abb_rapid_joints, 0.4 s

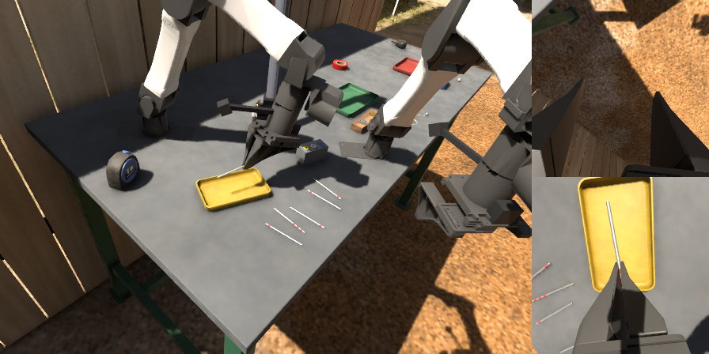R joints 69 23 94 72 107 -52, 246 -48 67, 21 -26 -94, -84 -54 -4, 2. L joints 0 26 71 84 91 6, 399 295 127, -2 1 -100, -9 100 1, 75. Camera 780 -33 510, -75 4 -66, -3 99 10
T_ROB_R: MoveAbsJ [68.8,23.4,94.4,72.3,106.9,-51.8], vmax, fine, tool0;
T_ROB_R: g_MoveTo 2.4;
T_ROB_L: MoveAbsJ [0.3,26.3,71.0,83.7,90.5,5.7], vmax, fine, tool0;
T_ROB_L: g_MoveTo 75.0;

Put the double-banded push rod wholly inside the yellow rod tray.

T_ROB_R: MoveAbsJ [69.4,24.8,94.0,73.1,109.1,-51.8], vmax, fine, tool0;
T_ROB_R: g_MoveTo 0.0;
